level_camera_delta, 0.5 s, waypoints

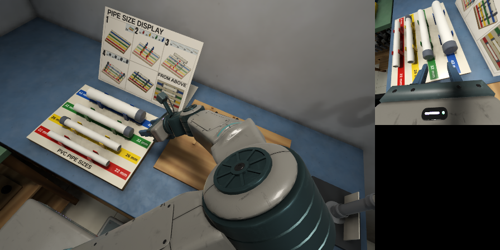R -80 593 372, -63 71 31, 55 13 82, 49. Base. Camera 1493, 8 83 55, 100 -9 0

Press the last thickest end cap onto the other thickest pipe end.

R694513479505551496513
